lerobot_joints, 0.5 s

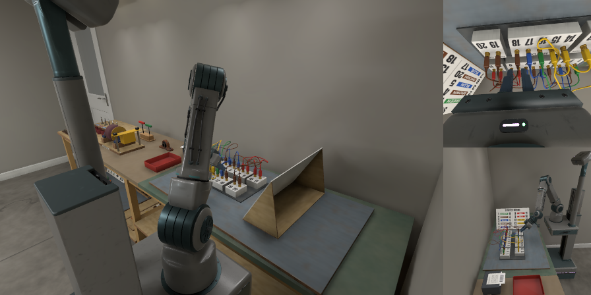R joints -21 28 31 122 -92 44 125, 497 299 135, 68 -4 -73, 4 100 -2, 17. Torso joints 488. Base. Camera -219 -409 629, 67 65 -36, 69 -72 -4
{"j1.pos": -20.7, "j2.pos": 27.9, "j3.pos": 31.4, "j4.pos": 121.5, "j5.pos": -91.7, "j6.pos": 44.4, "j7.pos": 124.6, "grip.pos": 15, "t1.pos": 488.1, "forward.pos": 0.0, "left.pos": 0.0, "turn_left.pos": 0.0}

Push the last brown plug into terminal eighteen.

{"j1.pos": -4.6, "j2.pos": 25.2, "j3.pos": 46.2, "j4.pos": 107.0, "j5.pos": -47.1, "j6.pos": 49.9, "j7.pos": 77.1, "grip.pos": 15, "t1.pos": 488.1, "forward.pos": 0.0, "left.pos": 0.0, "turn_left.pos": 0.0}
